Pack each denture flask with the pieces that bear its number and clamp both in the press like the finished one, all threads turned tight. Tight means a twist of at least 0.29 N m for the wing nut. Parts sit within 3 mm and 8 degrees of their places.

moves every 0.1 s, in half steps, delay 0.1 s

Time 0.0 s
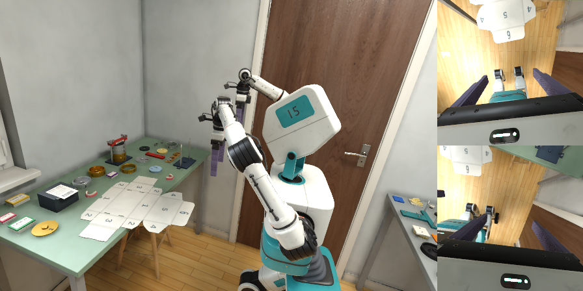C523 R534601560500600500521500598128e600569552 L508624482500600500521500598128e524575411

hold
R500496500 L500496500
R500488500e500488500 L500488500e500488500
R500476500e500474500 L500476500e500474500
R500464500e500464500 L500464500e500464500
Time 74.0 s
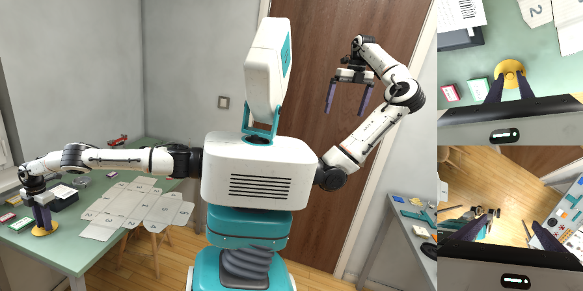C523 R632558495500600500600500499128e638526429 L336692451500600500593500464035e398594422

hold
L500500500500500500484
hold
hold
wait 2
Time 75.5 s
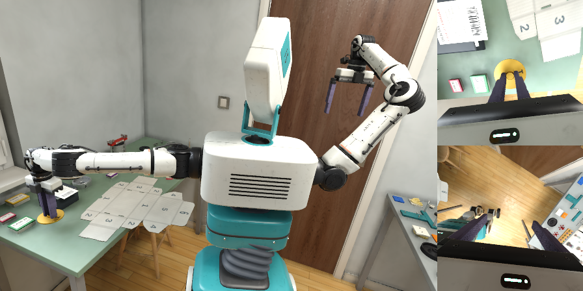C523 R632558495500600500600500499128e638526429 L350674455499600500596501473023e401589403

L587478541500488498500
L584488550500486498500
L577500560502486498500
L566512572502488498500
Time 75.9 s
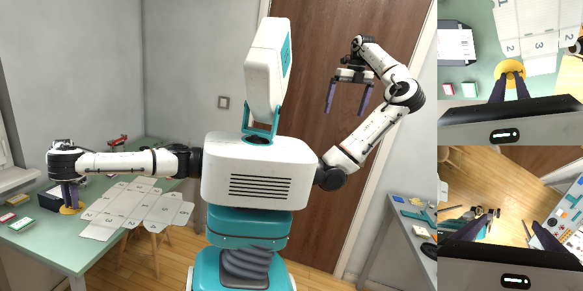C523 R632558495500600500600500499128e638526429 L366672464499600500598501482023e402587401

L548524573500488498500
L527534572500490498500
L510534557500492500500
L500528540502492500500
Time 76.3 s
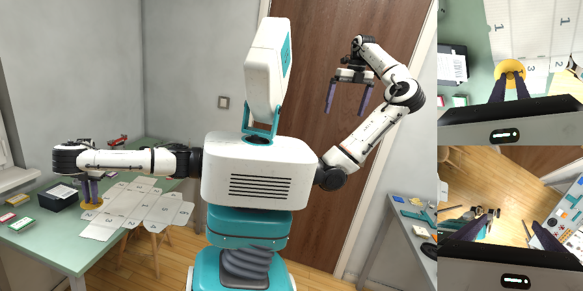C523 R632558495500600500600500499128e638526429 L374678480500600500599500490023e399589414

L498516522
L499504508
L500498502
hold
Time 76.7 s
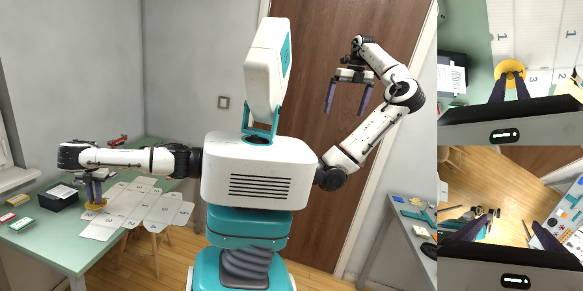C523 R632558495500600500600500499128e638526429 L374682484500600500600500493023e398590417

hold
B503500496
B511500486
B522499471
L503496506 B533499456
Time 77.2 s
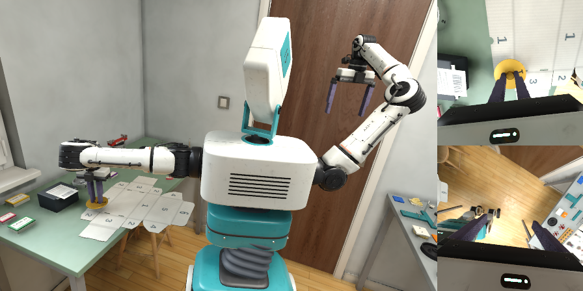C523 R634558494500600500600500496128e638526429 L376682491500600501599500490023e399590427

R504504504 L503496508 B542498444
B549497436
L502496502 B552497431
R504500500 B552497431
